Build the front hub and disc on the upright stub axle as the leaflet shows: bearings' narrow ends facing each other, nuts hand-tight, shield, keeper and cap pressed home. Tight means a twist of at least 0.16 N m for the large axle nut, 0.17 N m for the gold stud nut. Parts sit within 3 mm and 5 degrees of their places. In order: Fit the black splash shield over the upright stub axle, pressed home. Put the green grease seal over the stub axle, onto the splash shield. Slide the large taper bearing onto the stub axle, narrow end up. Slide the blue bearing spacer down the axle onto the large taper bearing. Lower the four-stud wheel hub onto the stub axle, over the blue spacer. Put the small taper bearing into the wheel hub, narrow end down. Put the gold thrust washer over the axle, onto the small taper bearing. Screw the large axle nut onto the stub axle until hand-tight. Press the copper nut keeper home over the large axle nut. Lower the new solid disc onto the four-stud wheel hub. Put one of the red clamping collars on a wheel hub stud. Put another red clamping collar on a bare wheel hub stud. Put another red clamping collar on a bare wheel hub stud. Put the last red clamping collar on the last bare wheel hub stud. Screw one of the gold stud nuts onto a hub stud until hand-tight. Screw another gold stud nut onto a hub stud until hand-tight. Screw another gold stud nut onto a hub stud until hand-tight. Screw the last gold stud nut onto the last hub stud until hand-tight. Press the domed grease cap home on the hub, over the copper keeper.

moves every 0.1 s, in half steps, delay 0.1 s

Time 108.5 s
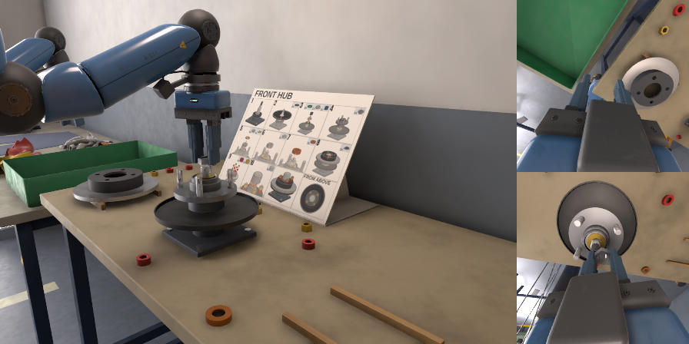C515 R478547435500600500590500457026e422511383 L367543538506599514592500460046e334514462

R495504515500456500500
R499502506502422501500
R500500500503408499500
R501498498501404498500
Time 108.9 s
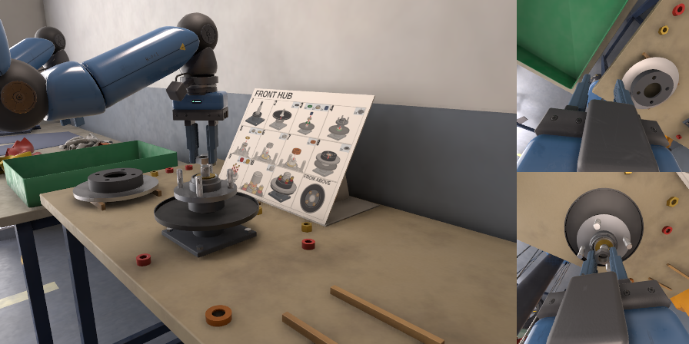C515 R477548437500600500600500506026e422510384 L368543538506599514592500460046e334514462

R500498500501404498500
R500498500500402500500
R498500499500402500500
R500500500501404498500
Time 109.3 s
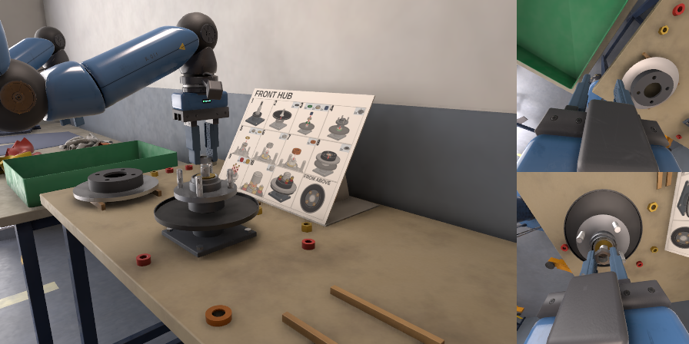C515 R477548437500600500569500572026e422510384 L367543538506599514592500460046e334514462

R500500500501404498500
R500498500500402500500
R498498499500402500500
R500498500501410498500
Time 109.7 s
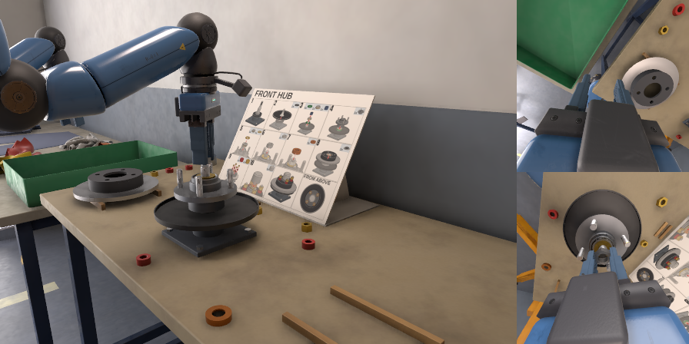C515 R477548437500600500502500600026e422510384 L368543538506599514592500460046e334514462

R500500500501444498500
hold
hold
R501498498500500500500
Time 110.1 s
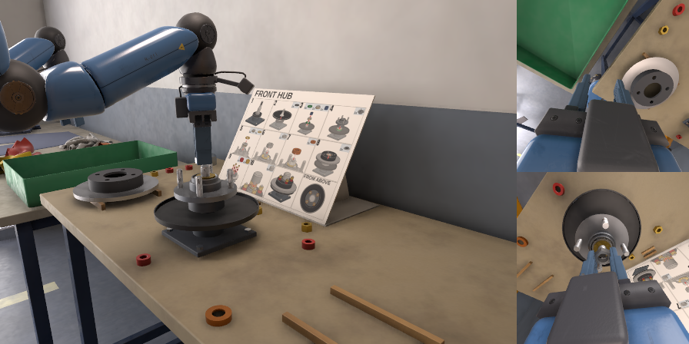C515 R477548437500600500477500597026e422510384 L368543538506599514592500460046e334514462

hold
hold
hold
R500502500
R501506498
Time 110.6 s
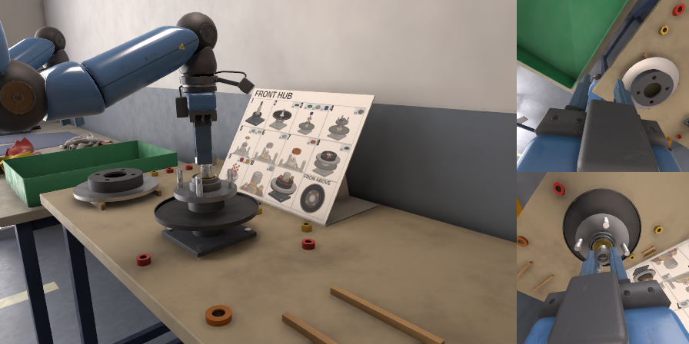C515 R478548437500600500477500597026e422510384 L368543538506599514592500460046e334514462

R502506496
R501506498
R500506500
R500506500
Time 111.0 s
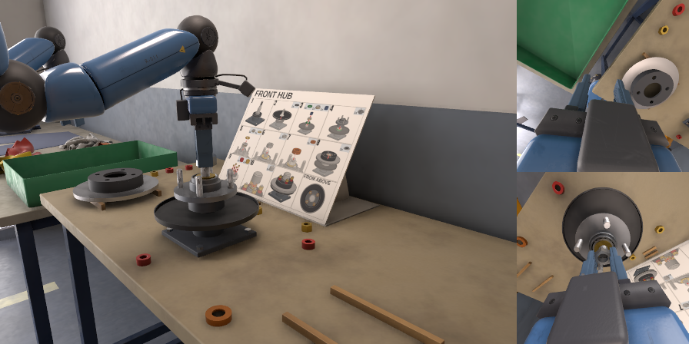C515 R478549437500600500477500597026e422510383 L368543538506599514592500460046e334514462

R500508500
R498510499
R498508499
R498508499
